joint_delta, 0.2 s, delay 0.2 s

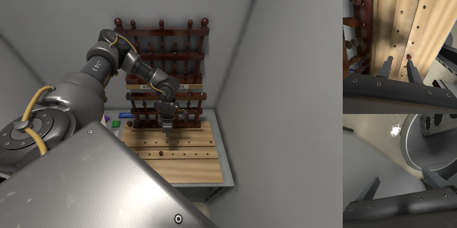R joints -33 28 -38 77 2 -34 46, 10 -298 622, 1 2 -100, 1 100 2, 110. L joints 89 45 -123 116 -59 -15 107, 416 321 977, 0 1 -100, -77 -64 -1, 37. Torso joints 918. Base. Head 39 50. Camera 110 49 1609, 50 41 -77, 63 -78 0

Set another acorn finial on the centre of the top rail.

R500500500499500500500500 L353498484479590374454500 E500500
